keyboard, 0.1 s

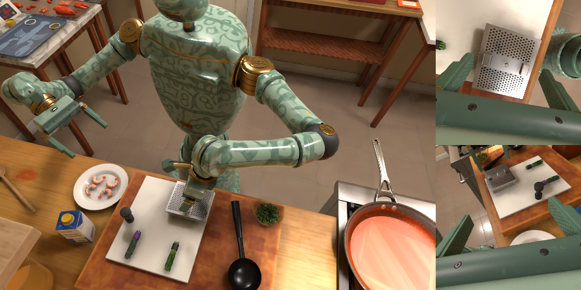R -355 580 465, 77 46 -44, -49 1 -87, 110. L -76 675 355, -33 94 8, 20 -1 98, 96. Base. Camera 1740, 1 79 61, 100 -1 0

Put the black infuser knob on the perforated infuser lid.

L> a3 r3 s2 i1 q4
